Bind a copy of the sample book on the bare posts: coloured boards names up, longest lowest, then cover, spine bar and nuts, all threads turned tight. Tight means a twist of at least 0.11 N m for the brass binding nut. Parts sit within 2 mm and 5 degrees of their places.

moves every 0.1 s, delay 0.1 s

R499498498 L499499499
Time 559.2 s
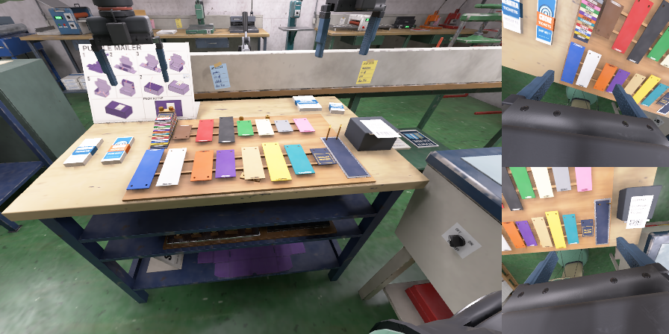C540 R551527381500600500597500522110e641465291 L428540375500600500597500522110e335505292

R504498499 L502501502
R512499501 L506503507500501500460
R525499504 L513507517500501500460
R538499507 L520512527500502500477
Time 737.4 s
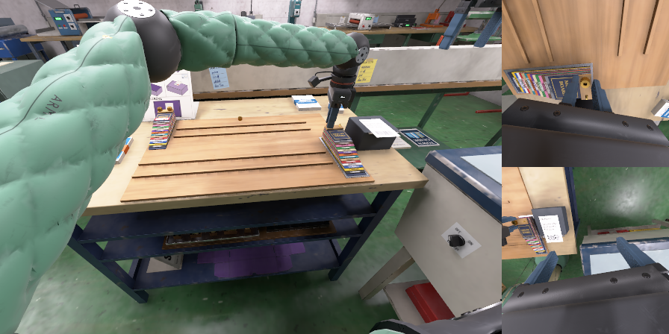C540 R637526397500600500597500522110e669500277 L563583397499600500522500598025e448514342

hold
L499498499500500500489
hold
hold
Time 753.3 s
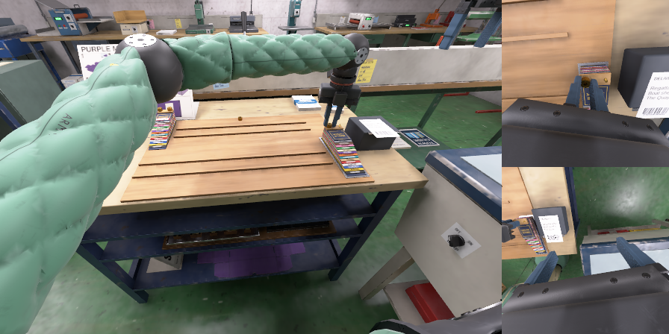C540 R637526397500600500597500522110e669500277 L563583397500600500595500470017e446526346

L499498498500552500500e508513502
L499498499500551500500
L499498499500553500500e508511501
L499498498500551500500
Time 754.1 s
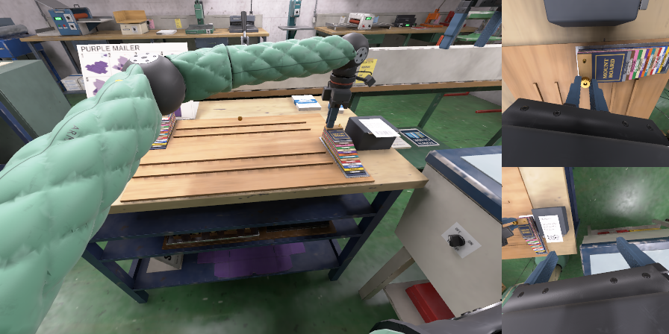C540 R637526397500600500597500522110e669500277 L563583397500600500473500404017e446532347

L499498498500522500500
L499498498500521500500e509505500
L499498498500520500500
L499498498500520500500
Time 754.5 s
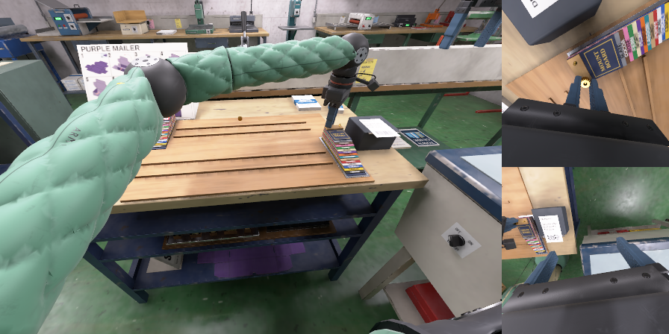C540 R637526397500600500597500522110e669500277 L563583397500600500439500421017e446534347

L499498499500521500500
L499498499500521500500e509505500
L499498499500520500500
L500498499500520500500
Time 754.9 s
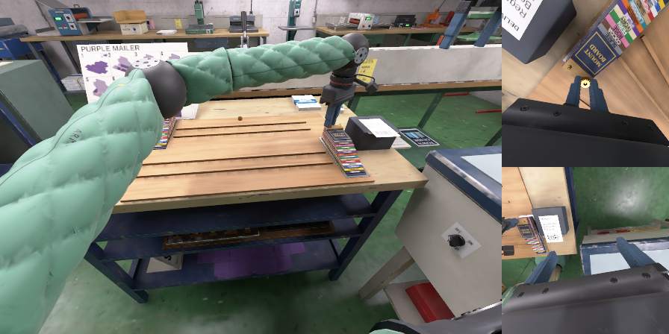C540 R637526397500600500597500522110e669500277 L563583397500600500418500443017e446535347

L500498499500515500500
L499498498500510500500
L499498498500507500500
L499498499500507500500
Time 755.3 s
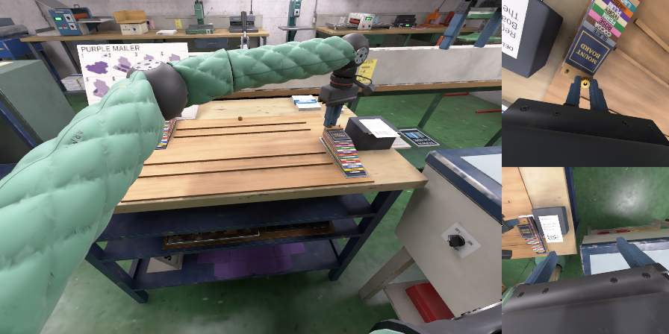C540 R637526397500600500597500522110e669500277 L563583397500600500408500462017e446536348

L499498499500507500500
L499498499500507500500
L499498499500507500500e508502499
L499498499500508500500
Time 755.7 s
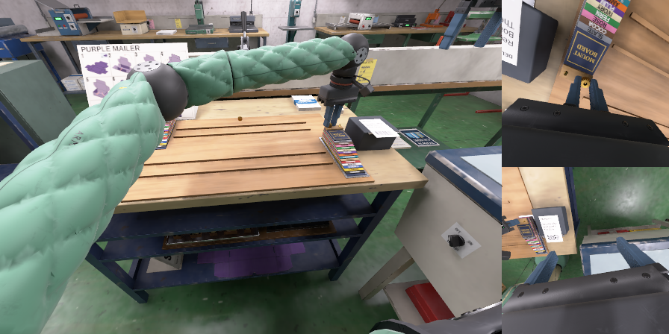C540 R637526397500600500597500522110e669500277 L563583397500600500404500472017e446536348

L499498499500508500500
L499498498500507500500
L499498498501507500500
L499498498501507500500
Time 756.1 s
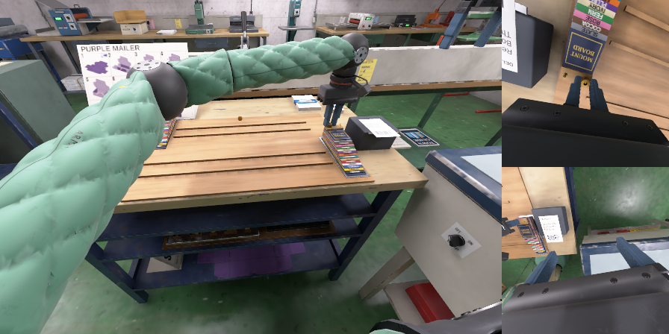C540 R637526397500600500597500522110e669500277 L563583397500600499402500482017e446536348

L499498499500507500500
L499498499500507500500
L499498499500508500500
L500498498500508500500
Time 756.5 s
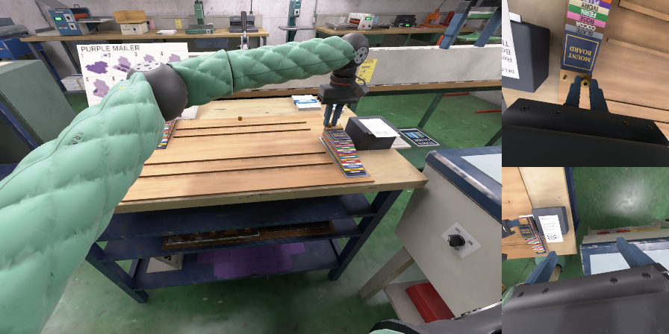C540 R637526397500600500597500522110e669500277 L563583397500600500400500493017e446536348

L500498498500507500500
L499498498500508500500
L499498499500513500500e507503499
L499498499500517500500
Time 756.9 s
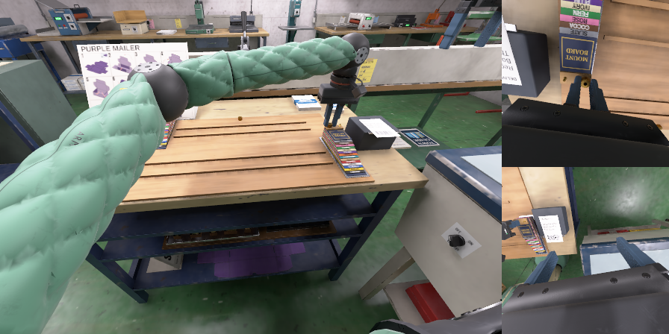C540 R637526397500600500597500522110e669500277 L563583397500600500400500505016e446537348

L499498499500514500500
L499498499500510500500
L499498498500499500500
hold
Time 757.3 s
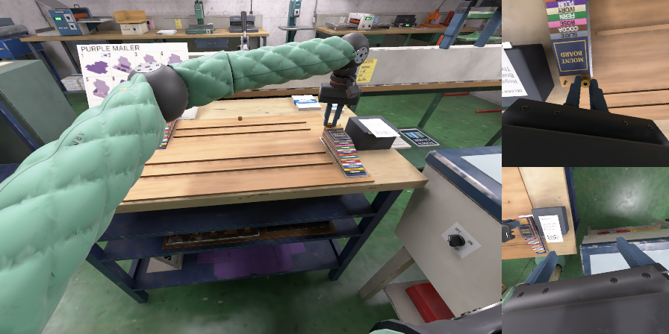C540 R637526397500600500597500522110e669500277 L563583397500600500403500524016e446537348

hold
hold
hold
L499498499500508500500
L499498499500517500500
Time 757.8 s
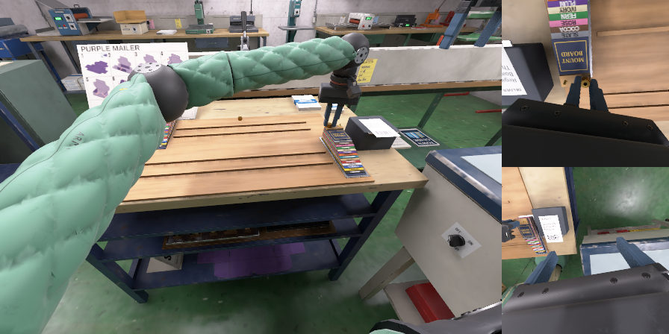C540 R637526397500600500597500522110e669500277 L563583397500600500402500521016e446537348

L499498499500521500500
L499498499500520500500e507503499
L499498499500515500500
L499498498500510500500
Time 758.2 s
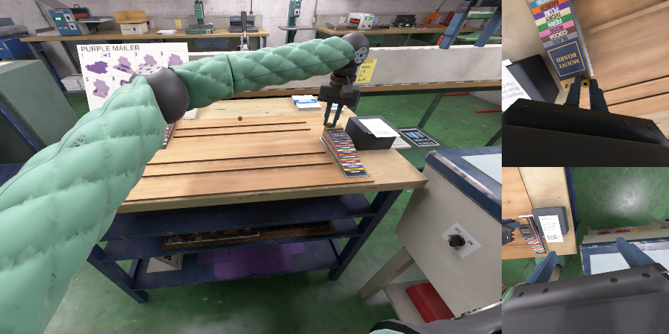C540 R637526397500600500597500522110e669500277 L563583397500600500411500546017e446538348

L499498498500505500500
hold
hold
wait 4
L499498498500508500500
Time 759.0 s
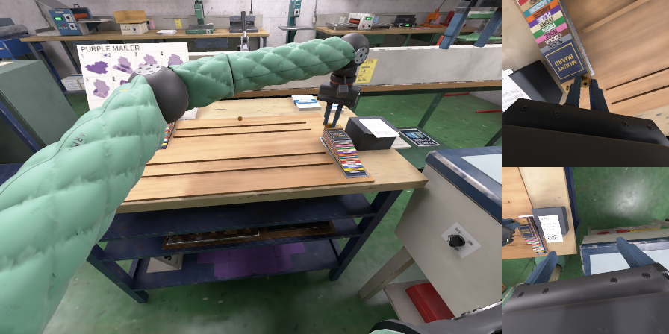C540 R637526397500600500597500522110e669500277 L563583397500600500415500553017e446538348

L499498498500515500500
L499498498500513500500
L499498499500508500500
hold
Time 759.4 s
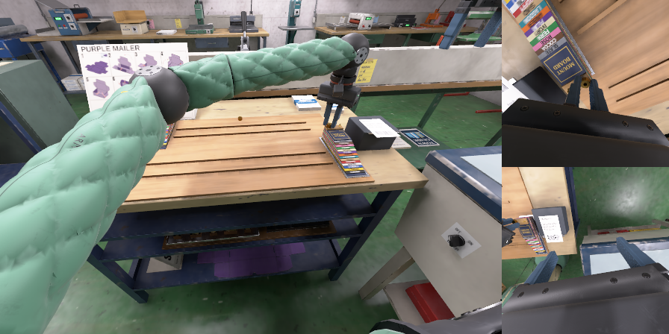C540 R637526397500600500597500522110e669500277 L563583397499600500423500564017e446538348

hold
L500498499501508499500
L500498499501514499500
L499498498500512500500e507502499
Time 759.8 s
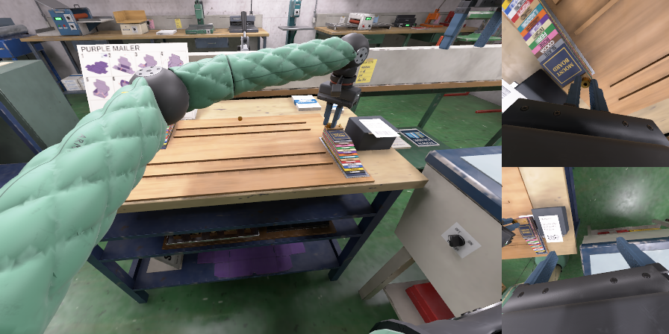C540 R637526397500600500597500522110e669500277 L563583397500600500429500571016e446539348

L499498498500508500500
hold
hold
L499498499500501500510
